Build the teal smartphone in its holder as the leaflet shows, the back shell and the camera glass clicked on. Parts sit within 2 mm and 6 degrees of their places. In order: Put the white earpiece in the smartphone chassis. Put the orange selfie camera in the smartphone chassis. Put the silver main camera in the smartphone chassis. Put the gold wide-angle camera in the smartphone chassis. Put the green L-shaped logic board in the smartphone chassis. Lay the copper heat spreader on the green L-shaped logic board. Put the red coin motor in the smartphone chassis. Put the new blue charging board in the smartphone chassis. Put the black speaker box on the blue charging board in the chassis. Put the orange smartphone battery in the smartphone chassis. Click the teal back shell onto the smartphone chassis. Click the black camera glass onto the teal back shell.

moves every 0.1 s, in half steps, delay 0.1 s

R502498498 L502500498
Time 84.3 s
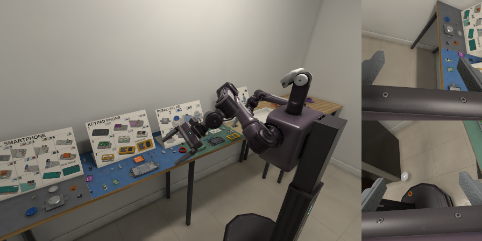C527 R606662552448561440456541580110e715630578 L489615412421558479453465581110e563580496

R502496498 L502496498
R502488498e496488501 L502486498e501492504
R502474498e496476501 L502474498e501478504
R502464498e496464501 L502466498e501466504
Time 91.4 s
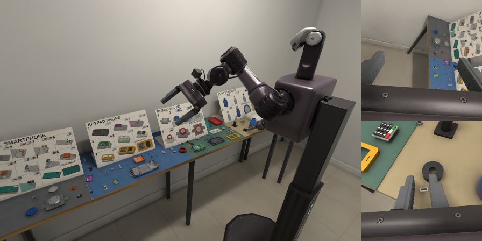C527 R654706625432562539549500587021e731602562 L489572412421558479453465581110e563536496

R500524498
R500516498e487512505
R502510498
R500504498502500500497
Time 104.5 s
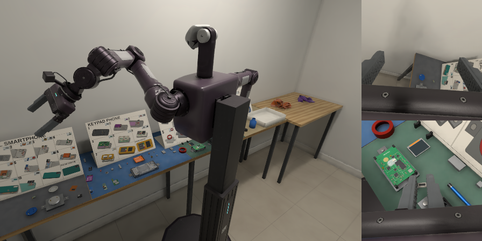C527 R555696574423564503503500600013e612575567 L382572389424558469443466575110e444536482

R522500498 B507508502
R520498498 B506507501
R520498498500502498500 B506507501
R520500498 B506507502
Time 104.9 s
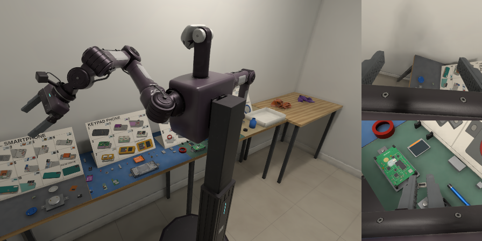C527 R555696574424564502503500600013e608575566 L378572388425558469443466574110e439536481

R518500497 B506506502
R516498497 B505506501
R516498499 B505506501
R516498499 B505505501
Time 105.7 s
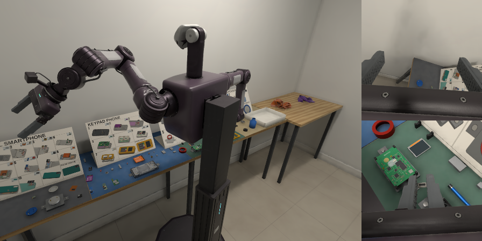C527 R554697574424565502503500600013e601575566 L372572386425558468442465574110e433536480

R510498498 B503503501
R510498498500502502500 B503503500
R508498499 B502503500
R506498499 B502503501
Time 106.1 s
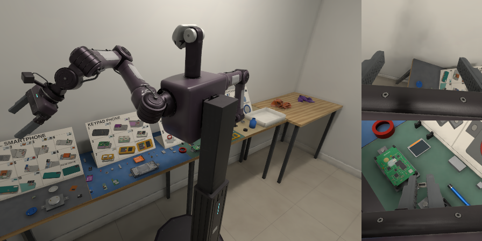C527 R555697574423564502503500600013e599576566 L370572386425558468442466574110e431536480

R506498497
B501501500
R504500497
B501501500
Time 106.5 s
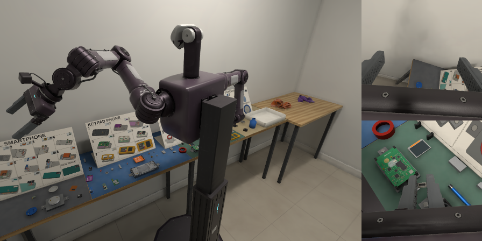C527 R554696573423564503503500600013e598576566 L369572386425558468442466574110e430536479

hold
R500498498
hold
hold
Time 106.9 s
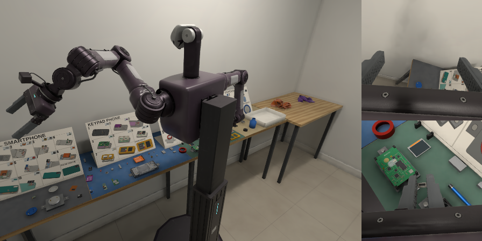C527 R554697573423564502503500600013e598576566 L369572386425558468442466574110e430537479

hold
hold
L501502496
L501504494500500498500
L502506491497498496500
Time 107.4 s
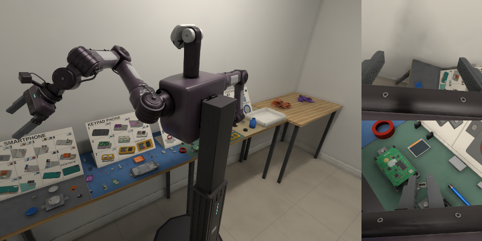C527 R554697573423564502503500600013e598576566 L369572386425558468442466574110e429537479

L504508489497496494500
L506510487497496492500
L509514482494496491500
L511516480494494491500e487524505
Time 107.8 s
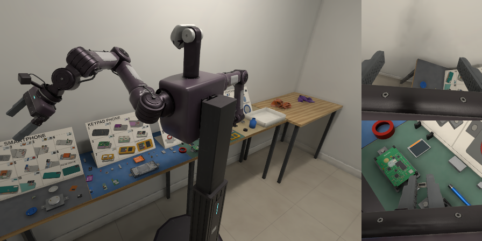C527 R554697574423564502503500600013e598576566 L370574384429560464438471573110e428539480

L512516479494492489500e485528505
L514518477494492487500e485528505
L516518475491492485500e485528505
L519518472489490484500e485534505
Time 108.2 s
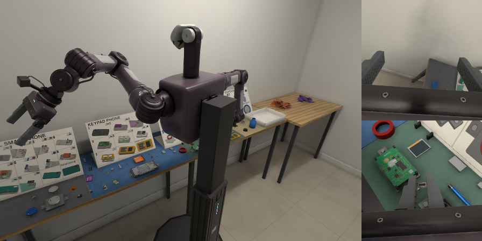C527 R554697573423564503503500600013e598576566 L373578380437564457432480571110e425545480

L523518469489490484500e483536505
L524518467489488482500e482538503
L528518464486486480500e482544503
L530516464484486481500e484548503
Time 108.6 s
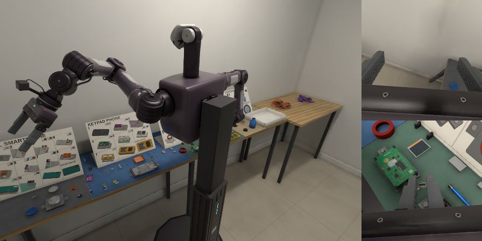C527 R554697573423564503503500600013e598576566 L378581373450568446425497566110e420553481

L534512461484484479500e482552499
L537508461483484477500e481552497
L539504460482482477500e483556497
L541498460480480477500e485560497
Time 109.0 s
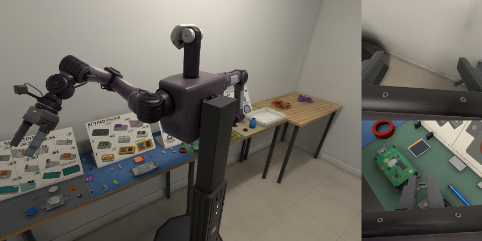C527 R554697573423564503503500600013e598576566 L386584366468567432419518555110e416564480

L541494460478480478500e487564494
L544488461477480476500e488568490
L546480463475478476500e489568486
L547474467473478476500e493572485
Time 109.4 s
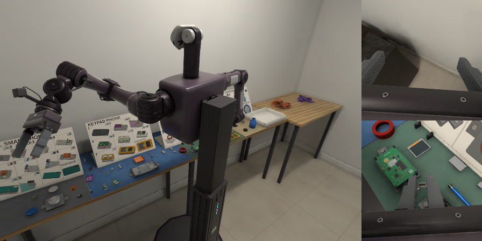C527 R554697573423564503503500600013e598576566 L395582358491557418417541537110e413579478

L547468469469476477500e496576480
L548464473469476477500e498580476
L545454480467476478500e501574473
L542448486465474478500e504576469
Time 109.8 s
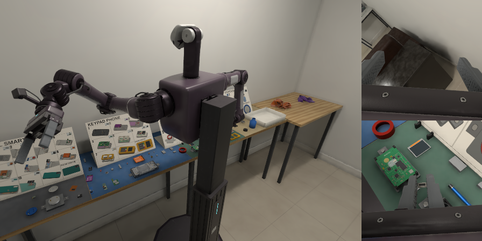C527 R554697573423564502503500600013e598576566 L406574352516536408421561510110e413595472

L538442495463474478500e510580466
L535438502460476481500e513576461
L530434509458476481500e516576456
L526430520456476482500e519574450
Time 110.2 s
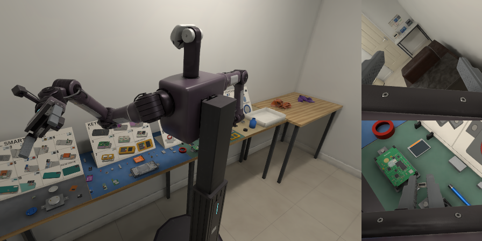C527 R554697573423564503503500600013e598576566 L414560352537504407433570477110e415612464

L520430531454478484500e524572445
L514432540452478484500e528568442
L507434550450478485500e531564437
L501438559449480487500e536560432
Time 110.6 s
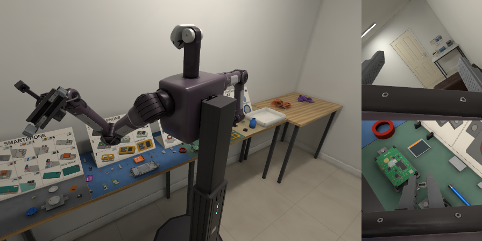C527 R554697573423564503503500600013e598576566 L418545361550467420449563442110e421627451

L494446568447484487500e540554430
L490454577445486488500e543550427
L485464584443488490500e547544422
L482476591443490490500e548536418
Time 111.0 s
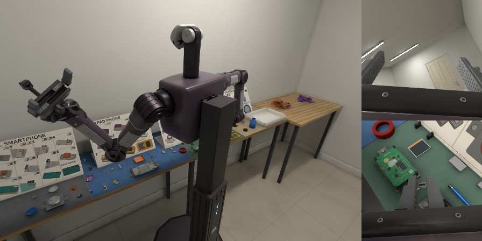C527 R554697573423564503503500600013e598576566 L416533378554434447462537415110e430638434

L479488595441494490500e550528418
L475502598442496492500e552520415
L476516600442496492500
L480528601444494492500
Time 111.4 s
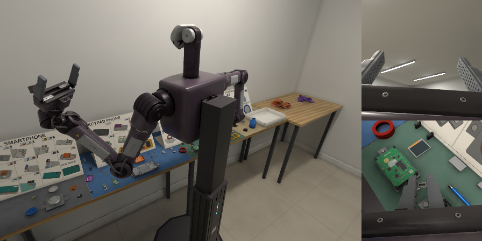C527 R554696573423564503503500600013e598576566 L411532400550415484467498406110e442643416

L488540598448486495500
L495550594456472502500
L504554587468460512500e536472408
L511552571482454524500e525470426
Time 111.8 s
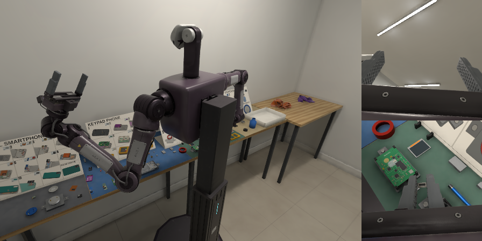C527 R554697573423564502503500600013e598576566 L408542422548415523481465408110e452639396

L514546556492452532500e515466436
L517542546498454535500e510466443
L519540537505460538500e507466450
L522540531509464539500e504464455
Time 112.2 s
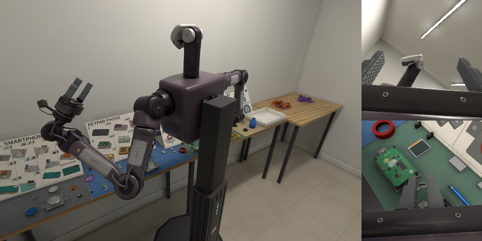C527 R554697573423564503503500600013e598576566 L411552435554429545522461411110e455632383

L521540527512466541500e502464457
L521540525512470543500e499464462
L520538521514474542500e495464464
L520540519518478541500e494462469
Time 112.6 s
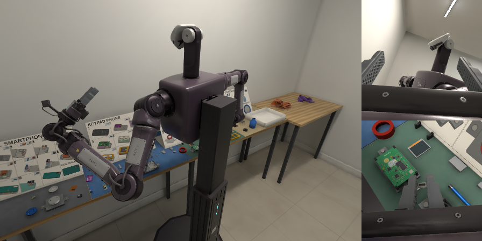C527 R554697573423564503503500600013e598576566 L416561441562443553553481417110e455624374

L520542519519482539500e493462471
L518544521518488533500e489462474
L514548530518492523500e482462477
L503554548513498504500e473464485
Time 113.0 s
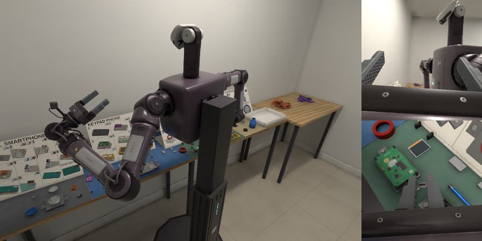C527 R554697573423564503503500600013e598576566 L420571447570452553564508424110e452616369

L489560571496506478500e464474494
L481562587478510457500
L483564593466512449500
L485570594458514447500
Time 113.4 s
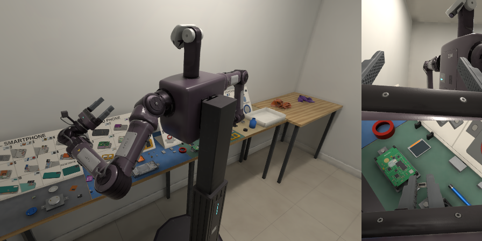C527 R554697573423564503503500600013e598576566 L417584464562442554560490420110e444613369

L491582597449514446500
L499596604444508447500e472496511
L503608605439498456500e478498512
L506610597439492468500e479496510
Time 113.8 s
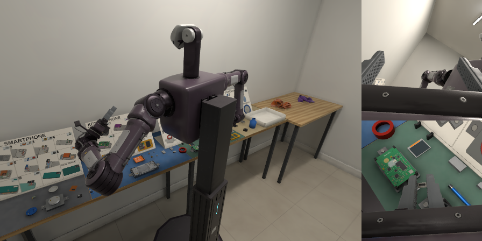C527 R554697573423564503503500600013e598576566 L416604486544445571539441430110e438613372

L505604580444488482500e481496508
L504598566448484493500e485496505
L504592552449482501500e489496504
L501586540452484507500e491496504
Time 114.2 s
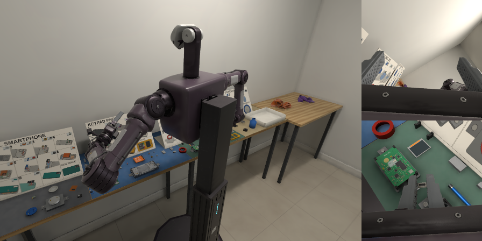C527 R554697573423564503503500600013e598576566 L418627503531474591536414463110e434612374

L502584530455486510500e491498506
L504582520456488514500e491498506
L504580509458490516500e492498503
L502576500461492517500e492500503
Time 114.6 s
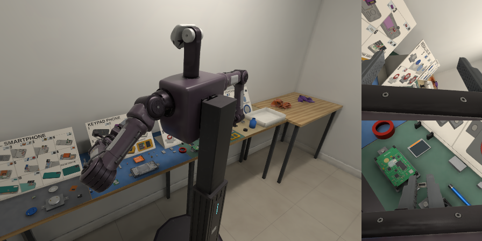C527 R554697573423564503503500600013e598576566 L418645510522509597546411497110e433612375

L501572494461494519500e492500503
L504568487461496521500e493498505
L502564479463498521500e493498505
L499560474465500521500e493500505
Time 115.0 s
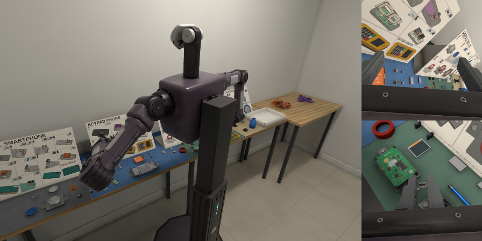C527 R554696573423564503503500600013e598576566 L419662508515540591559423524110e431612376

L499554472466502523500e493500505
L498548470467502522500e495500505
L496544466469502520500e493500505
L495540464471504520500e494502503
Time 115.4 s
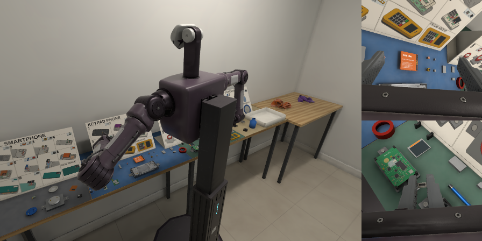C527 R554697573423564503503500600013e598576566 L418674502507563577571442541110e430612377

L495534464473504519500e496502503
L493530465475504519500e497500505
L492524465477504518500e497500505
L492522465477504518500e497502505
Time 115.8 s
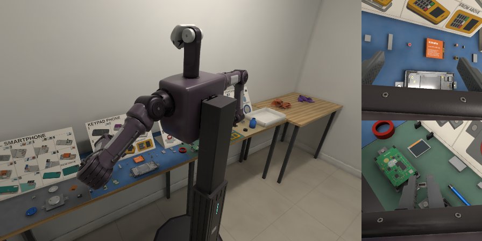C527 R554696573423564503503500600013e598576566 L417681495498578563579463548110e429612378

L492518467479506516500e495502505
L490514469481506516500e495502505
L489512472482504513500e496502503
L491508475486504513500e498502502
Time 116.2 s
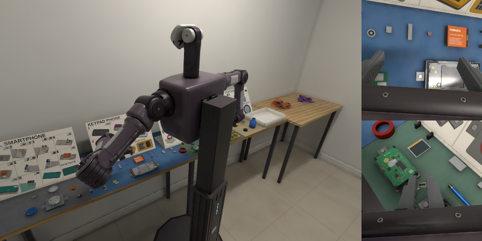C527 R554697573423564503503500600013e598576566 L415685488490586550585481550110e428612378

L492506477488504512500e498500502
L494506477488504510500e498500502
L494504481489504508500
L495502485491502508500
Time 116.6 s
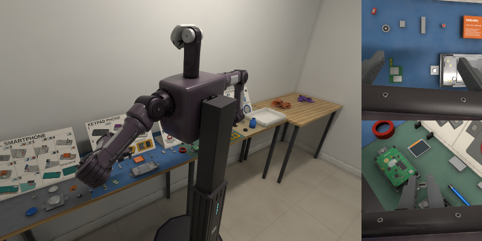C527 R554696573423564503503500600013e598576566 L413687484484589542587493548110e428611378

L494502487493502505500
L496502489494502503500
L497500492496500503500
L499498496498500502500
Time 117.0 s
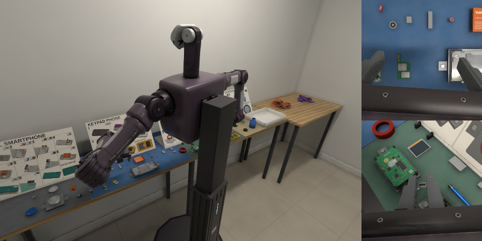C527 R554697573423564503503500600013e598576566 L412687481481591538588499547110e427611379

hold
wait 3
L499500496
hold
L501498496
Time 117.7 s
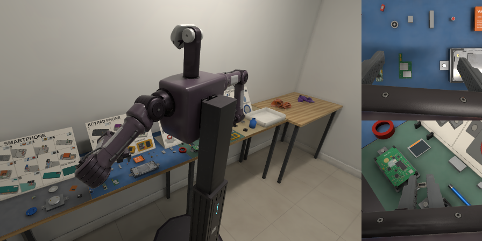C527 R554697573423564503503500600013e598576566 L411687481480591537588500547110e427611379

L501498496
hold
hold
R486498488500498500500 L500500498500500500460
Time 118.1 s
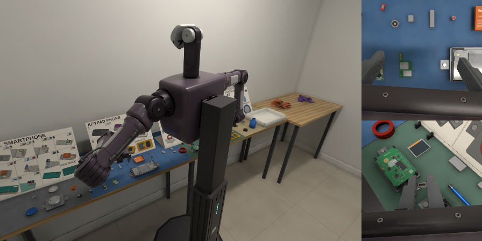C527 R554697573423564503503500600013e598576566 L412687481480591537588500547110e427611379

R471500477 L500500498500500500460
R455500466500496500500 L500500498500500500460
R441498456500492500500
R425498445500488500500
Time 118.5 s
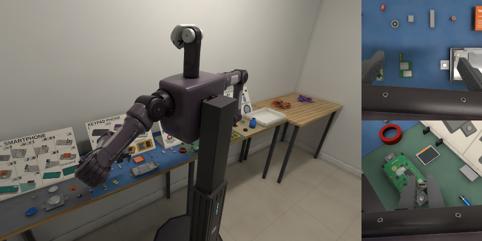C527 R545697567423564500500500600013e597575566 L411687481480591537588500547102e427611379

R413500437500484500500 L502498498502500500460
R404502430500482502500 L502498498502500500460
R401500429500480502500 L500500498500500500460
R401500429500480500500 L500500498500500500460
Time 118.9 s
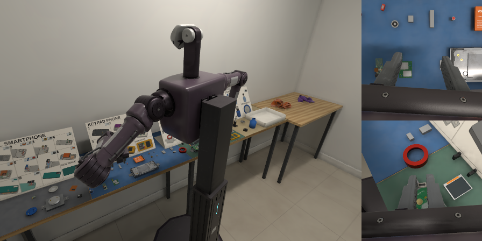C527 R524697552423563490486500599013e597580567 L411687481480591537588500547044e427611379

R401500429500478500500 L502498498500500500471
R403500426498478502500
R403500428498478502500
R401500429500476500500
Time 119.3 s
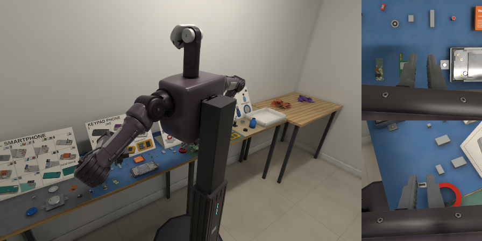C527 R501698536425562477470500595013e594591567 L412687481480591537588500547015e427611379

R402500431500478500500
R404500430500480500500e452574503
R406500432500480500500e442572503
R413500437500482500500e439568499
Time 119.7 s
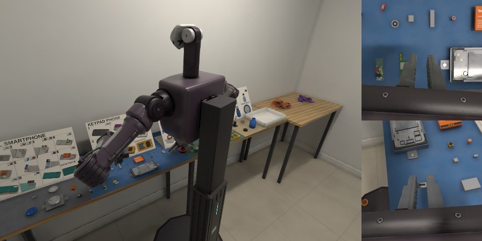C527 R480698521430562465455500589013e584608567 L411687481480591537588500547015e427611379

R422500443500486500500e440562495
R434502451500490500500e444552494
R443504458500492502500
R457510465500494500500
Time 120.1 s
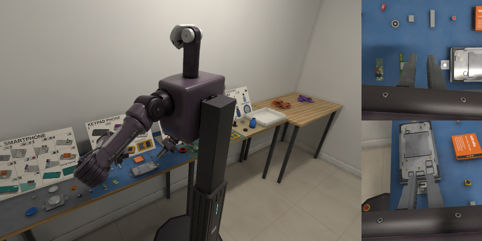C527 R464699510433562459447500585013e571620566 L411687481480591537588500547015e427611378

R469516477500496500500
R486522488
R497520494
R502512498
